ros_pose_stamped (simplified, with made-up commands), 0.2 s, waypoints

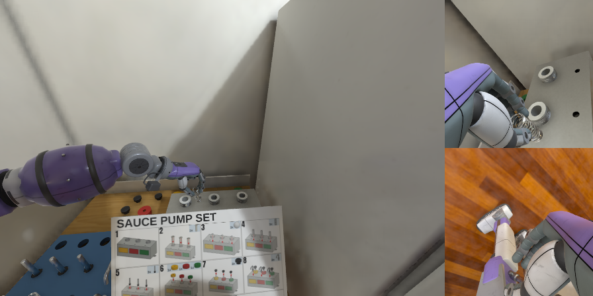R -29 -214 491, 75 43 -51, -60 12 -79, 30, tips 15 25 124, 21 69 125, 4 69 126, -12 70 122. L 540 186 991, 15 -13 -98, -75 64 -19, 13, tips 15 -34 124, 23 -62 125, 6 -61 125, -10 -43 56. Base. Camera 173 18 1353, 88 17 -45, 20 -98 0
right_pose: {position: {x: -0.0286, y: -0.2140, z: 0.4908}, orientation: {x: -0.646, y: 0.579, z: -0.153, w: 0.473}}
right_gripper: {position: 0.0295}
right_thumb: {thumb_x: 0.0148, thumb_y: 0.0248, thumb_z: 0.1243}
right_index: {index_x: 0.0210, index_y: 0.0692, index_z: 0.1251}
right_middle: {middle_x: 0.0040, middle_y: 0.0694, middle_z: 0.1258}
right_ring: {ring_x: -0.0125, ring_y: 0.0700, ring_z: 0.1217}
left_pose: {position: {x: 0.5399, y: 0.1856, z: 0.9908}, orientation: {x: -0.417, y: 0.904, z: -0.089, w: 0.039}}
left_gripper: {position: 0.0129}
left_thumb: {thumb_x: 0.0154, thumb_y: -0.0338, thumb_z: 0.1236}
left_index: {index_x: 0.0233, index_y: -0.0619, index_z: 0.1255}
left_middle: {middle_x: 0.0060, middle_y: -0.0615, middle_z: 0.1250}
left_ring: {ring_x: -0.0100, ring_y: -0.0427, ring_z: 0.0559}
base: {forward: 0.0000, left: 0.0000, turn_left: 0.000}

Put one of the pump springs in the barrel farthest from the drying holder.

right_pose: {position: {x: -0.0285, y: -0.2139, z: 0.4907}, orientation: {x: -0.646, y: 0.579, z: -0.153, w: 0.473}}
right_gripper: {position: 0.0296}
right_thumb: {thumb_x: 0.0146, thumb_y: 0.0245, thumb_z: 0.1243}
right_index: {index_x: 0.0210, index_y: 0.0691, index_z: 0.1248}
right_ring: {ring_x: -0.0125, ring_y: 0.0703, ring_z: 0.1218}
left_pose: {position: {x: 0.5662, y: 0.1341, z: 0.9993}, orientation: {x: -0.405, y: 0.907, z: -0.101, w: 0.045}}
left_gripper: {position: 0.0000}
left_thumb: {thumb_x: 0.0169, thumb_y: -0.0551, thumb_z: 0.1152}
left_index: {index_x: 0.0214, index_y: -0.0497, index_z: 0.1211}
left_middle: {middle_x: 0.0057, middle_y: -0.0508, middle_z: 0.1205}
left_ring: {ring_x: -0.0100, ring_y: -0.0422, ring_z: 0.0561}
base: {forward: -0.0002, left: 0.0001, turn_left: 0.000}
